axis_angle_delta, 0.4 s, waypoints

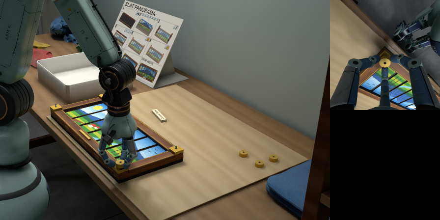R 192 -218 868, 1 0 -100, -23 97 0, 27, tips 0 -21 147, 19 11 146, -19 11 147. Base. Camera -339 -1215 1561, 51 75 -43, 83 -55 2

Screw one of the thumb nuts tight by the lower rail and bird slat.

position: 0.0 0.0 0.0; rotation: -0.08 0.01 1.00 6.5; gripper: 0.9; thumb: 0.0 0.4 -0.1; index: -0.3 -0.2 -0.1; middle: 0.5 -0.3 -0.2
base: 0.0 0.0 0.0
